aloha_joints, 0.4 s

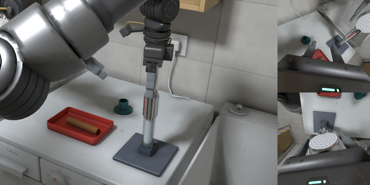R joints -42 139 32 110 -58 25 -128, 487 -386 234, 0 0 -100, 99 12 0, 98. L joints 95 -3 -98 90 -38 -21 -63, 553 -211 216, 39 -66 -64, -86 -51 0, 50. Torso joints 770. Base. Camera -278 -549 608, 86 22 -46, 28 -96 6
[1.665, -0.049, -1.709, 1.565, -0.671, -0.363, -1.104, 0.45, -0.726, 2.430, 0.567, 1.926, -1.016, 0.441, -2.243, 0.89, 0.770, 0.000, 0.000, 0.000]

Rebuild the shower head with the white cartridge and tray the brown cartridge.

[1.664, -0.048, -1.709, 1.565, -0.671, -0.363, -1.104, 0.45, -0.725, 2.431, 0.565, 1.927, -1.015, 0.441, -2.254, 0.66, 0.770, 0.000, 0.000, 0.001]
